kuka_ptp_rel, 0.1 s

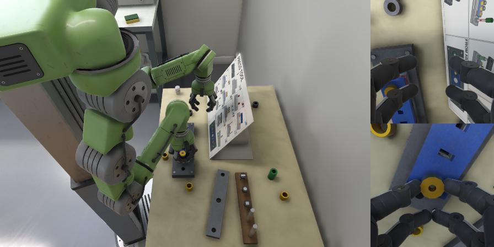R joints -39 -31 14 124 124 137 158, 239 -90 80, 1 -7 -100, 99 14 0, 20, tips 18 -17 146, 18 18 146, -18 7 143, -18 -9 143. L joints -20 -26 53 87 118 150 -70, 389 85 149, 0 0 -100, 88 -48 0, 33, tips 19 25 147, 18 -24 146, -18 -24 147, -18 24 146. Torso joints 831. Base. Camera 113 -603 927, 17 62 -77, 94 -32 -5

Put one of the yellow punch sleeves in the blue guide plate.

R: PTP_REL {A1 0.11, A2 0.13, A3 -0.19, A4 -0.03, A5 0.05, A6 -0.02, A7 1.66}
R: GRIP(4.5)
R: SET_thumb({thumb_x -1.0, thumb_y 0.8, thumb_z -0.9})
R: SET_index({index_x 0.0, index_y -1.0, index_z -1.0})
R: SET_middle({middle_x 0.0, middle_y -2.5, middle_z -0.9})
R: SET_ring({ring_x 0.0, ring_y 0.7, ring_z -1.1})
L: GRIP(32.9)
